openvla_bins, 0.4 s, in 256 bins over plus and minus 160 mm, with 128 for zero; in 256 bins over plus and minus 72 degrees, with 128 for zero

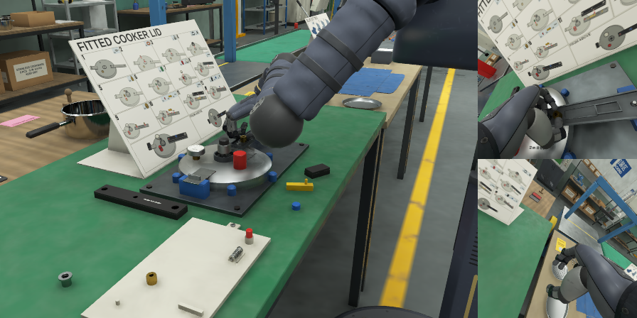R 376 -462 1434, 1 92 40, -82 -22 53, 40, tips 15 19 124, 24 75 125, 6 74 125, -10 40 66, -21 39 60. L 11 -47 1130, 2 91 41, 99 3 -10, 7, tips 17 -31 106, 18 -62 108, 7 -43 74, -10 -40 66, -21 -39 59. Camera 457, -1 -92 -39

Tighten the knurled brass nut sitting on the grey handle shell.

128 128 128 128 128 128 108 128 128 128 128 128 128 128 128 128 128 128 128 128 128 128 128 128 128 128 124 126 13 128 130 127 128 130 128 128 128 128 128 128 128 128 128 128
